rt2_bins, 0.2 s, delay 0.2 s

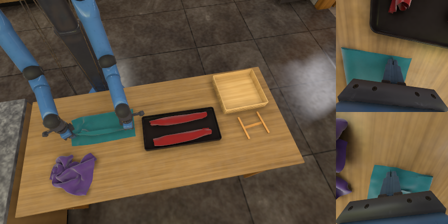R 548 -56 29, 0 0 -100, -92 -40 0, 2. L 558 297 27, 0 0 -100, 100 -3 0, 2. Base. Camera 1034 459 1121, -44 6 -90, 19 98 -2

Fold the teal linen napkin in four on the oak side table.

0 129 128 127 128 128 128 247 128 128 127 128 128 128 246 128 128 128
